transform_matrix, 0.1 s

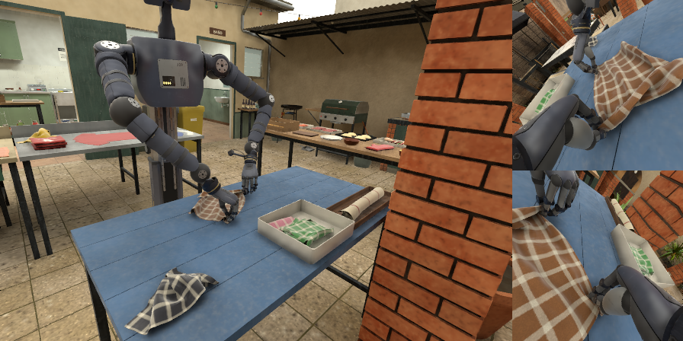R 466 77 16, 0 0 -100, 38 93 0, 0, tips 16 49 122, 23 53 126, 7 47 125, -13 47 122, -28 49 109. L 311 256 29, 6 -4 -100, -80 60 -7, 0, tips 15 -37 125, 22 -50 126, 6 -49 125, -13 -47 122, -28 -49 109. Base. Camera 1278 -371 529, -77 55 -32, 56 82 4
right matrix: -0.927 0.375 -0.001 0.466 0.375 0.927 0.001 0.077 0.001 0.001 -1.000 0.016; gripper: 0.000; thumb: 0.016 0.049 0.122; index: 0.023 0.053 0.126; middle: 0.007 0.047 0.125; ring: -0.013 0.047 0.122; little: -0.028 0.049 0.109
left matrix: -0.601 -0.797 0.060 0.311 -0.799 0.600 -0.038 0.256 -0.006 -0.071 -0.997 0.029; gripper: 0.000; thumb: 0.015 -0.037 0.125; index: 0.022 -0.050 0.126; middle: 0.006 -0.049 0.125; ring: -0.013 -0.047 0.122; little: -0.028 -0.049 0.109
base: 0.000 0.000 0.000

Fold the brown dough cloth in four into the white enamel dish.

right matrix: -0.927 0.375 -0.001 0.466 0.375 0.927 0.001 0.076 0.001 0.001 -1.000 0.014; thumb: 0.021 0.082 0.102; index: 0.018 0.027 0.113; middle: 0.005 0.038 0.119; ring: -0.013 0.048 0.122; little: -0.028 0.050 0.109
left matrix: -0.601 -0.797 0.060 0.312 -0.799 0.600 -0.039 0.256 -0.005 -0.071 -0.997 0.029; thumb: 0.021 -0.079 0.101; index: 0.018 -0.027 0.113; middle: 0.005 -0.038 0.119
